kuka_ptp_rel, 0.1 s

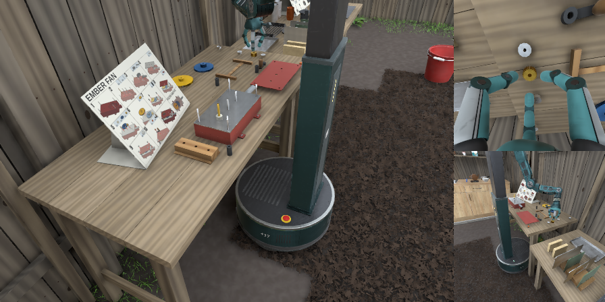R joints 44 18 69 -40 -85 -91, 319 -331 876, 0 0 -100, 65 76 0, 46, tips 0 -31 152, 27 16 153, -27 15 152. Torso joints 835. Base. Camera -361 1184 1543, 39 -66 -64, -88 -46 -6

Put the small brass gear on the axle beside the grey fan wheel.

PTP_REL {A1 -0.03, A2 0.24, A3 -1.71, A4 -0.10, A5 1.11, A6 0.97}
